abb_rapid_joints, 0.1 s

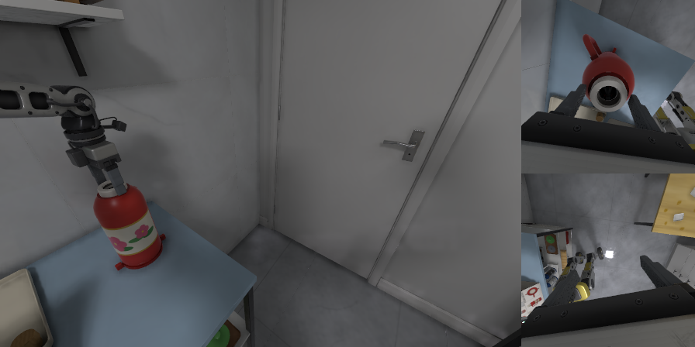R joints -7 129 33 82 -51 113 -165, 345 -397 530, 0 0 -100, 0 -100 0, 110. L joints -31 119 15 77 -61 77 -16, 424 519 273, 0 0 -100, -21 -98 0, 76. Torso joints 467. Base. Head 16 31. Camera 126 25 564, 82 24 -52, 28 -96 0
T_ROB_R: MoveAbsJ [-6.9,128.6,32.9,82.4,-51.3,113.4,-165.2], vmax, fine, tool0;
T_ROB_R: g_MoveTo 110.0;
T_ROB_L: MoveAbsJ [-31.5,118.6,14.6,77.4,-61.2,77.2,-16.4], vmax, fine, tool0;
T_ROB_L: g_MoveTo 76.3;
Set_torso [467.4];
Set_base [0.0,0.0,0.0];
Set_head [16.3,31.1];

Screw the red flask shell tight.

T_ROB_L: MoveAbsJ [-30.3,120.9,10.5,77.6,-57.9,75.0,10.3], vmax, fine, tool0;
